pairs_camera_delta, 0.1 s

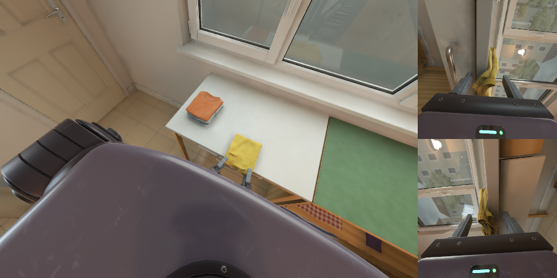R 211 184 759, 31 -84 44, 0 47 88, 70. L 92 125 792, 67 -65 35, 0 -47 -88, 70. Base. Camera 761, 0 -47 -88

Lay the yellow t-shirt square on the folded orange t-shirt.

R: position x=+0 y=+1 z=+0 | L: position x=+0 y=+0 z=+0 | base forward=+0 left=+0 turn_left=+0.0
